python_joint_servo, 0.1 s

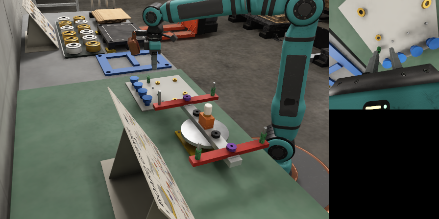R joints 41 1 104 0 75 -24, 516 -391 103, -1 1 -100, 29 96 0, 29. Base. Camera 942 716 632, -34 -77 -54, -92 38 4
arm.servo_j([0.711, 0.021, 1.809, 0.002, 1.317, -0.415])
arm.gripper.move(0.029)
base.move(0.000, 0.000, 0.000)

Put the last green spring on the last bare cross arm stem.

arm.servo_j([0.734, 0.081, 1.791, -0.003, 1.270, -0.437])
